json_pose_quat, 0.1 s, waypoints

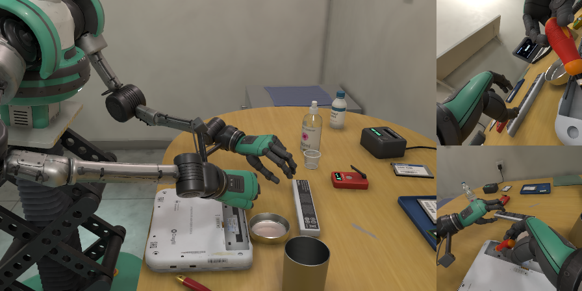R 497 -244 97, -7 73 -68, 100 5 -5, 16, tips 15 30 124, 24 60 125, 6 62 125, -10 43 56, -22 42 51. L 620 -146 72, 68 -27 -69, -45 59 -67, 44, tips 15 -17 124, 23 -76 125, 6 -76 125, -10 -40 66, -22 -39 59. Camera 439 -1012 574, 2 90 -43, 100 -3 0
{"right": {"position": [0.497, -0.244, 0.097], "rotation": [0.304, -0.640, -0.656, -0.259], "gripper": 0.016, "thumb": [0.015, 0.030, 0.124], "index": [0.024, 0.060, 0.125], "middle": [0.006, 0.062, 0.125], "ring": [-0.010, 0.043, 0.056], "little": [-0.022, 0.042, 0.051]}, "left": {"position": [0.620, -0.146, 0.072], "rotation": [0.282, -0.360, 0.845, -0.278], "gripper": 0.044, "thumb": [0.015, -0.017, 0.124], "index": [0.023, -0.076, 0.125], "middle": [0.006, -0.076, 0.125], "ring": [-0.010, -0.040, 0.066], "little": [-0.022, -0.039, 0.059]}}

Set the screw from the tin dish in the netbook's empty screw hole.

{"right": {"position": [0.497, -0.249, 0.097], "rotation": [0.305, -0.638, -0.660, -0.255], "gripper": 0.002, "thumb": [0.016, 0.050, 0.117], "index": [0.022, 0.053, 0.123], "middle": [0.006, 0.051, 0.121], "ring": [-0.010, 0.043, 0.055], "little": [-0.021, 0.041, 0.051]}, "left": {"rotation": [0.281, -0.356, 0.848, -0.273], "little": [-0.021, -0.039, 0.060]}}
